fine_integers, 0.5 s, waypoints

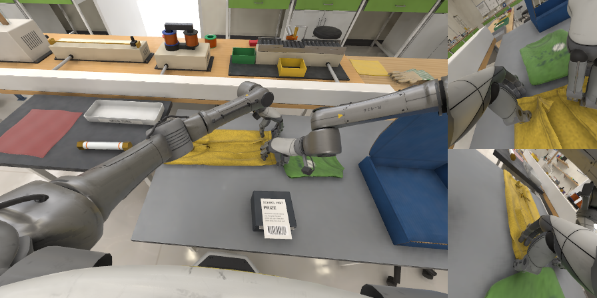R 542 -149 18, 12 2 -99, 46 89 7, 42, tips 14 22 134, 25 80 135, 7 80 135, -11 80 131. L 682 -145 19, -12 -1 -99, -26 96 2, 41, tips 14 -22 134, 25 -79 135, 7 -80 135, -11 -79 131. Base. Head 6 53. Camera 131 5 617, 60 6 -80, 10 -100 0
54213,-14947,1842,7183,29391,685,4191,1393,2235,13418,2481,8047,13499,655,8044,13510,-1119,8035,13102,68223,-14514,1934,4044,-29900,-84,4093,1392,-2229,13409,2486,-7911,13538,693,-7974,13527,-1134,-7920,13138,0,0,0,988,9194

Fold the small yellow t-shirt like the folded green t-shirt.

54456,-14652,1493,7188,29395,685,0,1940,6646,11934,2264,5420,12779,646,6360,13117,-1117,7039,13099,68009,-14100,1698,4041,-29901,-81,0,1885,-6262,12052,2264,-5620,12920,570,-6696,13207,-1133,-7288,13137,-6,0,1,992,9177
